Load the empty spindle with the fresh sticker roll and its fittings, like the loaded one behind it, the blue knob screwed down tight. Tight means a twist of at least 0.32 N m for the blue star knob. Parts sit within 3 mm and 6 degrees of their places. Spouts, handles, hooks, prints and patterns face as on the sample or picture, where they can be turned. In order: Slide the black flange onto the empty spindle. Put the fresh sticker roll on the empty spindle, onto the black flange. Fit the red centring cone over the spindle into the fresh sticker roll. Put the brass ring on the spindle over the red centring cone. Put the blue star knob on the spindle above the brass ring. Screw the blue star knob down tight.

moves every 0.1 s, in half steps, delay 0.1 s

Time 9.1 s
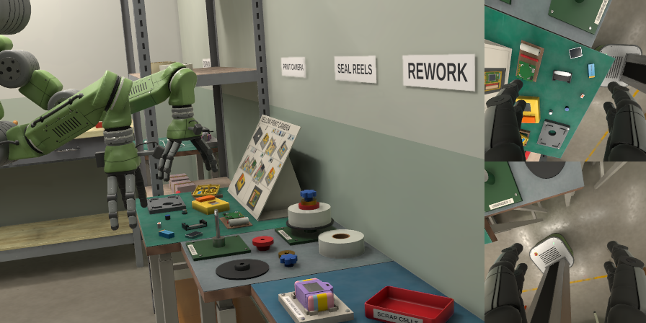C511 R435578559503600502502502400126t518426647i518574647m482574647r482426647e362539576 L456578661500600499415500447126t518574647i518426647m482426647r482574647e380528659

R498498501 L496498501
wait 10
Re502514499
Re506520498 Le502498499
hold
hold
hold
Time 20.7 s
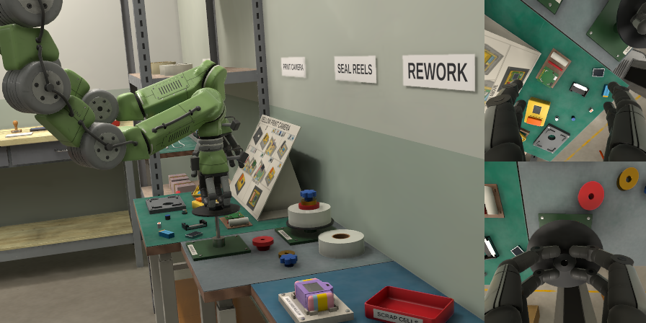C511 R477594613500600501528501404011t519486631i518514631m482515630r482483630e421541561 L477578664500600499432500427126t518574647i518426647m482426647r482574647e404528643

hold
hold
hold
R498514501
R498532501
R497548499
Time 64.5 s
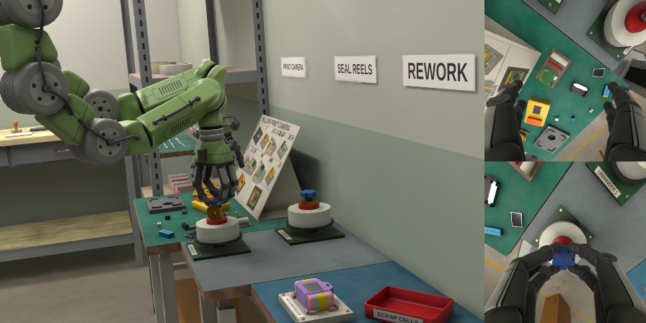C511 R478588613501600501583500444007t520488645i518510646m482512645r482485645e421539562 L477578664500600499432500427126t518574647i518426647m482426647r482574647e404528643

Rt499507497i500488495m500490496r500512496
R497494499
R497478499500504500500
R499458496500508500500r500513495
R505444490500510500500e510472503
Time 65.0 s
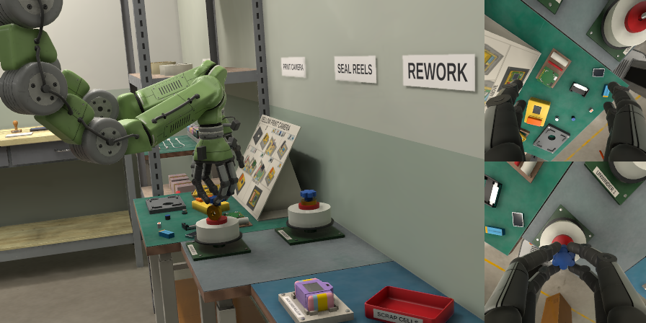C511 R478584613501600501582500442007t520487645i518511646m482512645r482484646e422538562 L477578664500600499432500427126t518574647i518426647m482426647r482574647e404528643

R515448477500510500500i500487494m500489496r500514495e512464498
R534472460500512500500r500513495e514468493
R549502441500514500500i500488495e518482485
R560522431500514500500
R564530427500516500500
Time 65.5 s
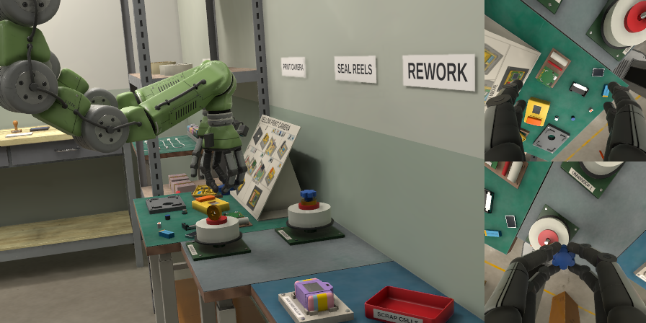C511 R488579602500600501575500434007t520487645i518511646m482512645r482484646e425533559 L477578664500600499432500427126t518574647i518426647m482426647r482574647e404527643

R566534424500518500500t499508497i500486494m500488495r500515495
R564536425499518498500t499510496i500484492m500486493r500517493
R559540429499516498500t499511495i500482491m500484492r500519492
R550548441499516498500
R532566460499516498500t499512495m500484493
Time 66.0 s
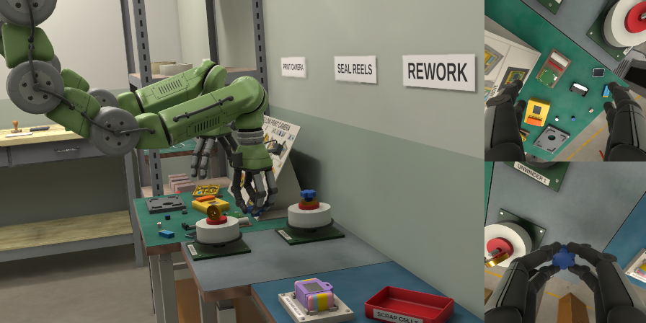C511 R503588585500600501565501424007t520487645i518510645m482511645r482485646e431534555 L477578664500600499432500427126t518574647i518426647m482426647r482574647e404527643

R518584478499514498500
R505594492499514498500
R500588500499514498500
R495568504499512498500
R495544504501508497500
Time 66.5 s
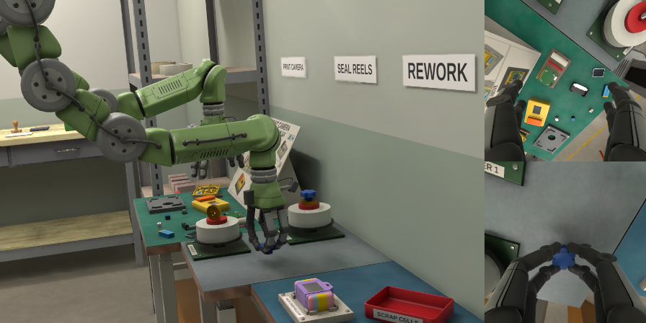C511 R507610581500600500554500416006t520488645i518510645m482511645r482485646e435537554 L477578664500600499432500427126t518574647i518426647m482426647r482574647e404528643

R496520501
Rt499509497i500486494m500488495r500515494
Rt499507497i500488495m500490496r500513495
hold
R496498501
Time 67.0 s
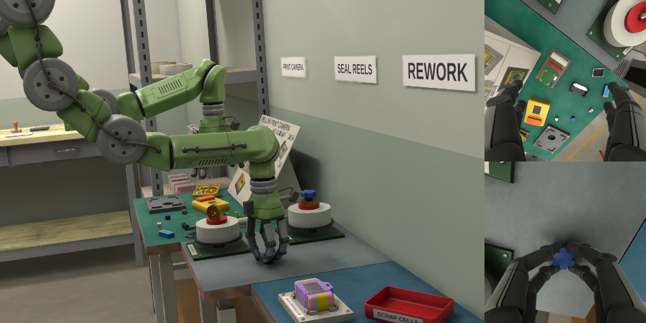C511 R507614581501600501552500415007t520487646i518511646m482512645r482485646e435538554 L477578664500600499432500427126t518574647i518426647m482426647r482574647e404528642

Rt499507497i500489495m500490496r500512495
Rt499503499i500495498m500496498r500505498
R498496501t500499500i500499500m500501500r500500501
Ri500501500r500499500
Rt500498500i500501500m500501500r500499500
Rt500498500i500502499m500502500r500499499
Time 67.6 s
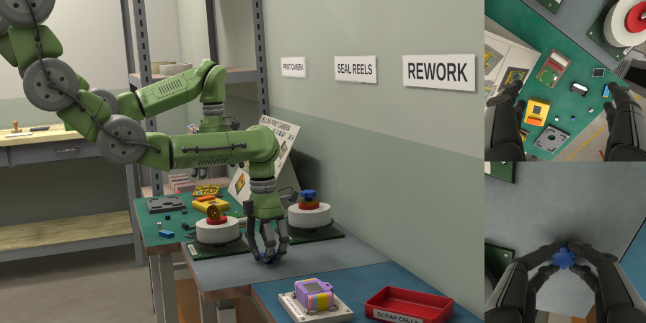C511 R507614581501600501552500415011t520486646i518513646m482513645r482482647e434538554 L477578664500600499432500427126t518574647i518426647m482426647r482574647e404527643

Rt500496500i500503499m500504500r500497499
Rt499488501i500513500m500512501r500490500
R497496499t498486501i500516501m500515501r500489500
Rt498489501i500516501m500514501r500490500
R497484499t499498500i500510500m500509500r500499500
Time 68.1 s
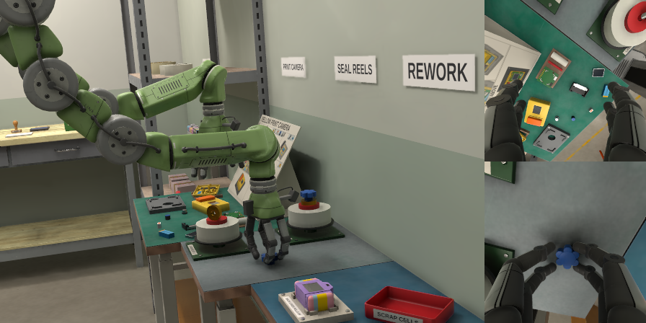C511 R507614581501600501552500415031t519475646i518523646m482523646r482475646e434538554 L477578664500600499432500427126t518574647i518426647m482426647r482574647e404527643

R497466499t500502500
R497438499i500502500m500503500
R496416501500504500500i500499500m500500501r500502500
R491400505498520501500i500497500m500499501
R481396513499544503500i500496500m500497500
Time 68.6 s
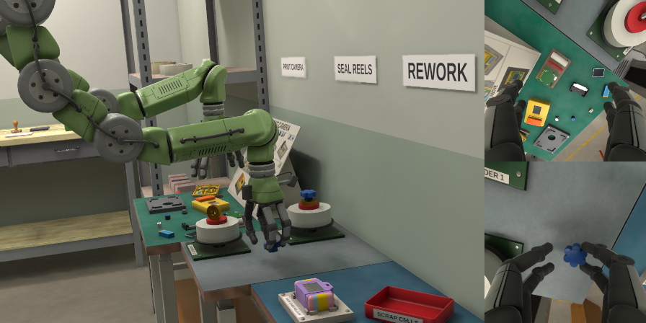C511 R507600581501600501550500414042t518474646i518532646m482531647r482474646e433536554 L477578664500600499432500427126t518574647i518426647m482426647r482574647e404527643

R466406528501560502500i500495500m500497500
R448422545501566502500i500495500m500497500
R433444559499568503500i500496500m500497500
R423466567499568503500i500496500
R418486571501568502500e467516514
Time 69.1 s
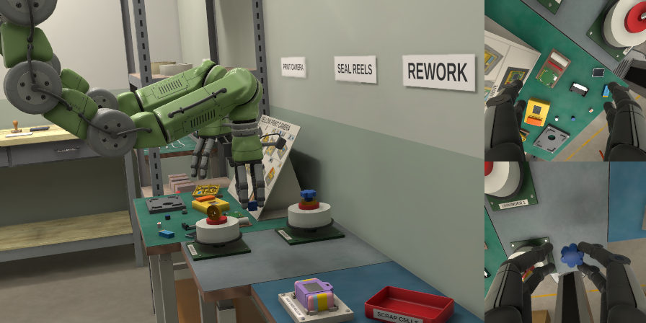C511 R497581589501600501506501400037t518474646i518527646m482527647r482474646e428535556 L477578664500600499432500427126t518574647i518426647m482426647r482574647e404527643

R416496572501566502500m500499500e469520514
R420504571501560502500e474520516 Le503502501
R425510567501550502500
R442520551501532502500
R466528528501514502500
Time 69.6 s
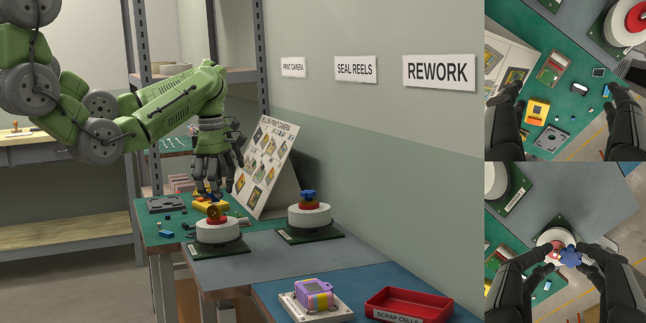C511 R477581607501600500453501412034t518474646i518524646m482526647r482475646e420539559 L477578664500600499432500427126t518574647i518426647m482426647r482574647e404528643

R485524512
R494512502i500501500
hold
hold
hold
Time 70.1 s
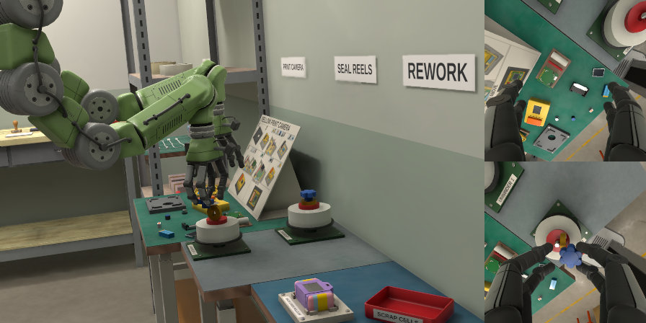C511 R473585611500600501448501415034t518474646i518525646m482526647r482475646e418541559 L477578664500600499432500427126t518574647i518426647m482426647r482574647e404528643

R499496498i500501501
R501480497
R507466491
R525468476
R546484457
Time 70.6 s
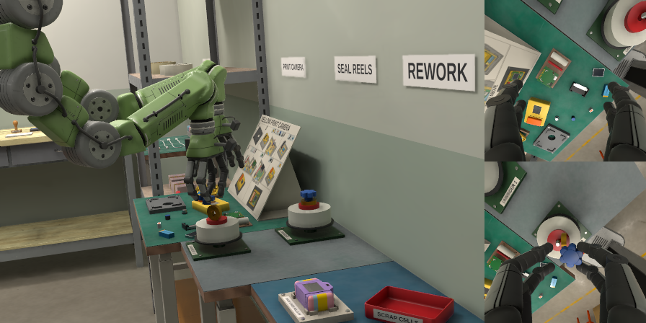C511 R474581610501600501448501415036t518474646i518526647m482525647r482475646e419539559 L477578664500600499432500427126t518574647i518426647m482426647r482574647e404528643

R564500442i500499499
R575514432
R578520428499502498500
R578522428
R571528433
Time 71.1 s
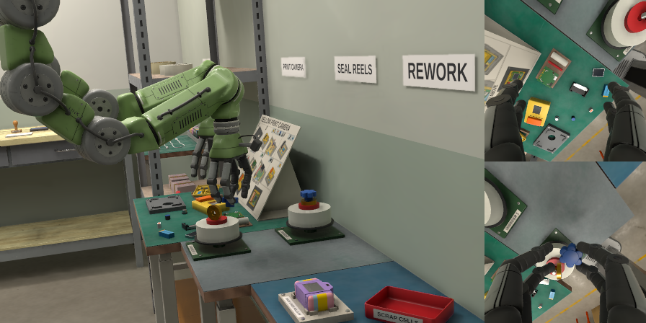C511 R490583596500600501447501415035t518474646i518526647m482525647r482475646e425538557 L477578664500600499432500427126t518574647i518426647m482426647r482574647e404528643

R560540443m500501499
R539562462497500499500
R520582480m500501500
R506596493
R500596500
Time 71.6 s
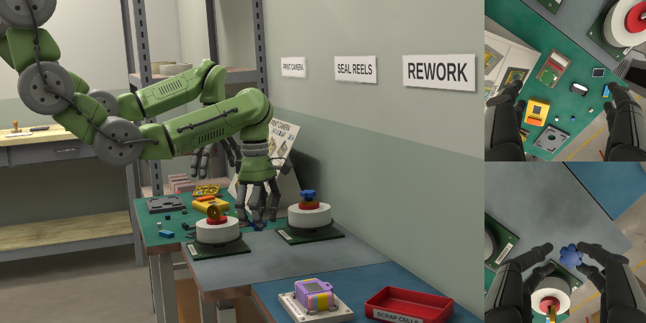C511 R504596584499600500447500415036t518474646i518526647m482526646r482475646e432539555 L477578664500600499432500427126t518574647i518426647m482426647r482574647e404528643

R494578502
R494554502
R496526501
R496508501
hold
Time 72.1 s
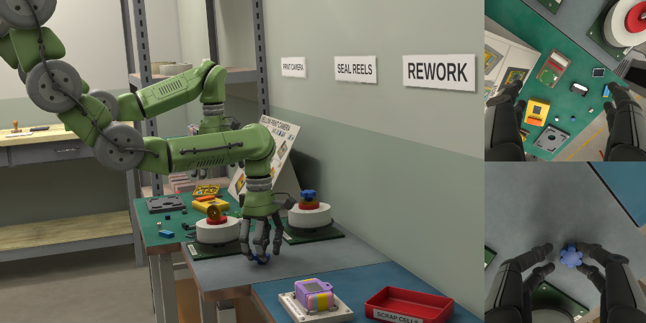C511 R504614583500600500447500415036t518474646i518526647m482526646r482475646e433542555 L477578664500600499432500427126t518574647i518426647m482426647r482574647e404528643

hold
Rm500500501
hold
hold
hold
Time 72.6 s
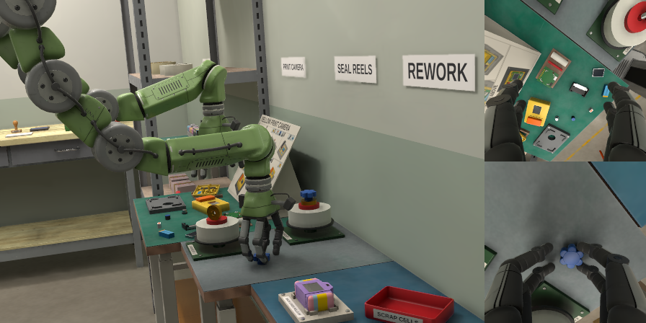C511 R504614584500600500447500415036t518474646i518526647m482526647r482475646e432542555 L477578664500600499432500427126t518574647i518426647m482426647r482574647e404528643

R496498501
Ri500499500
hold
R498500501
Rm500508501
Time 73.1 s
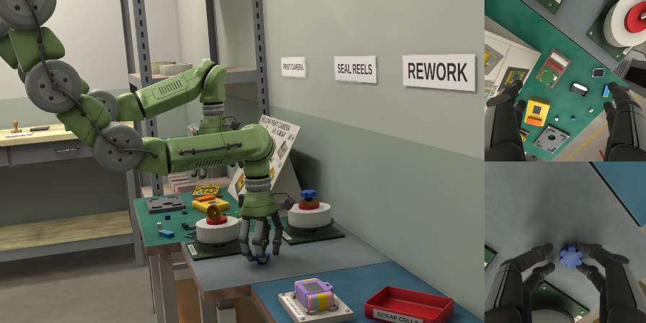C511 R504614584500600500447500415036t518474646i518526647m482526647r482475646e432542555 L477578664500600499432500427126t518574647i518426647m482426647r482574647e404528643

hold
Rm500508501
Rm500508501
Rm500508501
Rm500507500
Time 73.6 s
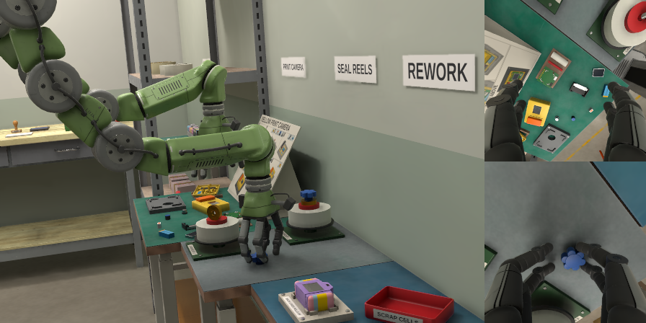C511 R504614584500600500447500415034t518474646i518524646m482534648r482475646e432542555 L477578664500600499432500427126t518574647i518426647m482426647r482574647e404528643

Rm500505499
Rm500504499
Rm500504499
Rm500503499
hold
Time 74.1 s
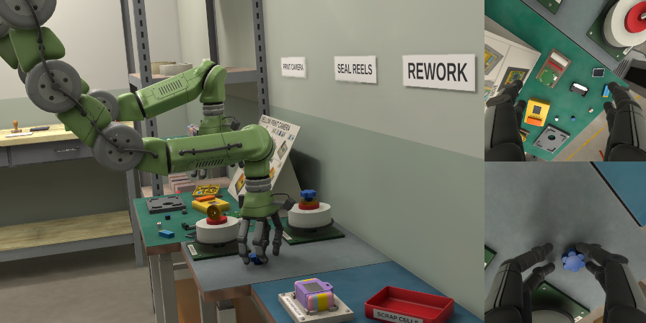C511 R504614584500600500447500415034t518474646i518525646m482543648r482475646e432542555 L477578664500600499432500427126t518574647i518426647m482426647r482574647e404528643

hold
R498474501
R498448501
R498416501
R494398502
R483386513
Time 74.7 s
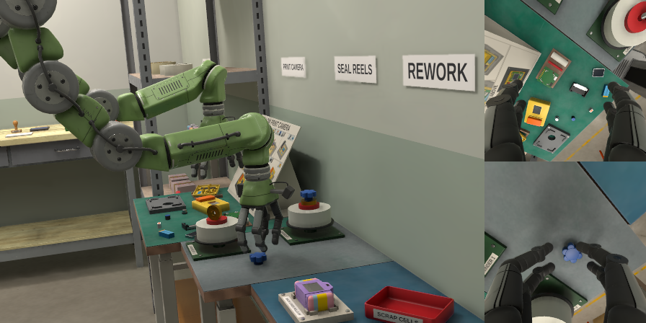C511 R504605584501600500447500415034t518474646i518525646m482544647r482475646e432541555 L477578664500600499432500427126t518574647i518426647m482426647r482574647e404528643

R469392526
R447412547
R429438563
R417466574
R412486578501502502500
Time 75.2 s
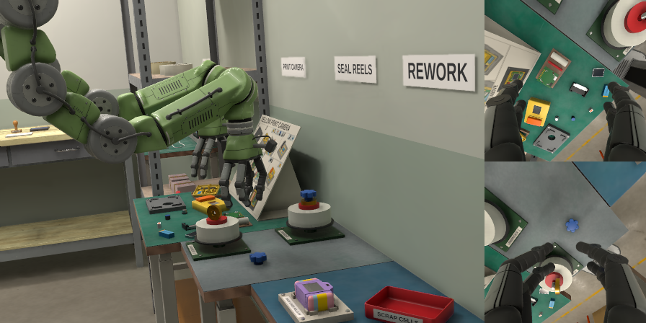C511 R495581592501600500447501415034t518474646i518525646m482544647r482475646e428538557 L477578664500600499432500427126t518574647i518426647m482426647r482574647e404528643

R412502578
R420512571
R442524550
R467530527
R487520511501500502500
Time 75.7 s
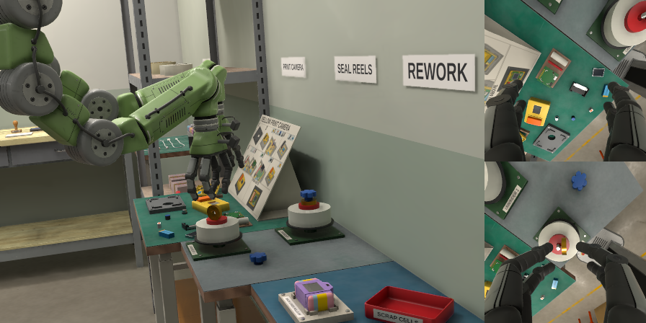C511 R475582610501600500446500416034t518474646i518525646m482544647r482475646e419540560 L477578664500600499432500427126t518574647i518426647m482426647r482574647e404528643

R496508501
hold
hold
hold
hold
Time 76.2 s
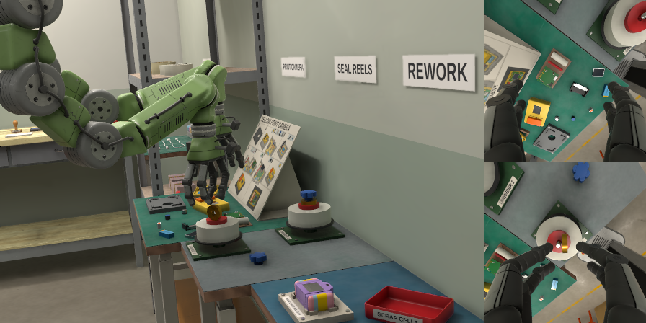C511 R474585612500600500446500416034t518474646i518525646m482544647r482475646e419541560 L477578664500600499432500427126t518574647i518426647m482426647r482574647e404528643

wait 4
R497504499t500504500i500495500m500495499r500504500
R497512499m500489499
R497516499t500504500i500495500m500488500r500504500
R499516498t500504500i500497500m500488500r500504500
R499514498t500504500i500498500m500488500r500504500
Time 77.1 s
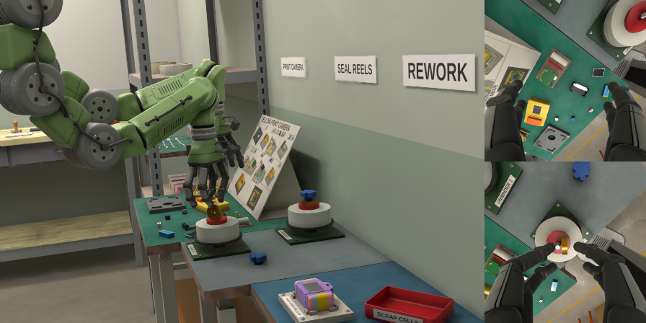C511 R473587611500600500446500416026t518478646i518520647m482536646r482478646e418541560 L477578664500600499432500427126t518574647i518426647m482426647r482574647e404528643

R499514498m500488500
R497508499t500501500i500498500m500498500r500501500
Rt500505499i500492498m500496499r500507499
Rt500500501i500500501m500498500r500500501
Rt500499500i500502500m500496500
